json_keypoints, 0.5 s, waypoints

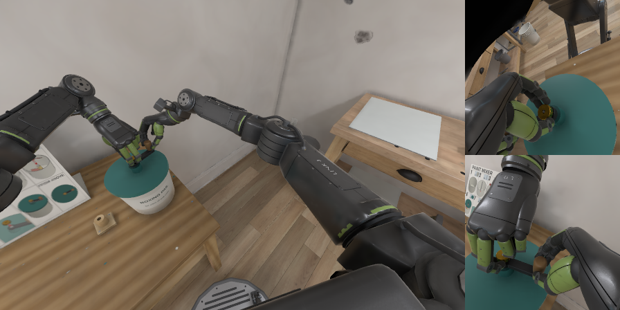R 591 156 233, -29 45 -84, 68 71 15, 15, tips 14 32 124, 23 63 125, 5 61 125, -10 43 56, -22 41 51. L 539 213 230, 0 -1 -100, 70 71 -1, 23, tips 16 -28 124, 24 -65 125, 6 -67 125, -10 -42 57, -22 -42 51. Base. Camera 104 -19 618, 68 -18 -72, -25 -97 0
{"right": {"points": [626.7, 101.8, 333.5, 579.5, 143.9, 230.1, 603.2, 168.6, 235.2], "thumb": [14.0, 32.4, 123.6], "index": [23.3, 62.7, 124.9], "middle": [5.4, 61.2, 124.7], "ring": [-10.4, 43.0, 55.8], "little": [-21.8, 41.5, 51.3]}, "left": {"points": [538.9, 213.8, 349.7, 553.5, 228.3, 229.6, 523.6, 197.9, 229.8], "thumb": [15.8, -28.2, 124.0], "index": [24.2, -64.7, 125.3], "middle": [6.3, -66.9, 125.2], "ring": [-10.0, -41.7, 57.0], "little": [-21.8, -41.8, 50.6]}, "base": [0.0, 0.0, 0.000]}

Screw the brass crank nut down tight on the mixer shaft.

{"right": {"points": [626.3, 102.8, 333.3, 583.9, 150.2, 231.1, 597.6, 164.6, 234.0], "thumb": [18.1, 60.4, 111.6], "index": [20.4, 46.9, 119.0], "middle": [5.3, 49.5, 119.8], "ring": [-10.6, 43.4, 55.4], "little": [-21.2, 41.3, 51.9]}, "left": {"points": [536.9, 214.5, 350.5, 529.4, 239.4, 230.4, 543.8, 188.9, 230.5], "thumb": [15.6, -23.0, 123.9], "index": [24.1, -70.8, 125.2], "middle": [6.3, -70.0, 125.0], "ring": [-10.0, -39.3, 60.1], "little": [-20.7, -39.8, 55.6]}, "base": [0.1, -0.1, 0.000]}
